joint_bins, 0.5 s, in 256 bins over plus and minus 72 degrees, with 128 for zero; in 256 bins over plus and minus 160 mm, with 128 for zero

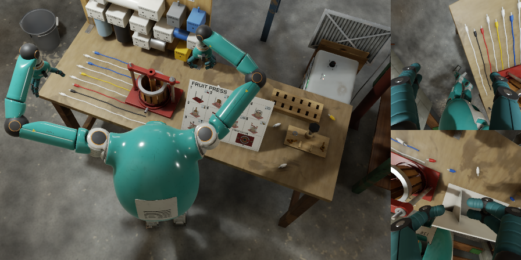R joints 116 75 -73 99 -64 104 -38, 443 -239 276, -5 1 -100, 3 -100 -1, 36, tips 0 -27 129, 12 26 130, -12 26 131. L joints 105 108 -62 98 -68 113 -30, 361 469 315, 1 0 -100, 64 -77 1, 126, tips 0 75 145, 12 -74 147, -12 -74 147. Torso joints 457. Base. Camera -621 -98 1771, 44 -5 -90, -7 -100 3

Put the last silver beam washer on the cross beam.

117 151 125 129 122 123 146 73 128 128 128 128 128 128 128 128 128 128 128 128 128 128 128 128 255 128 128 128 128 128 128 128 128 128 128 128 128 128
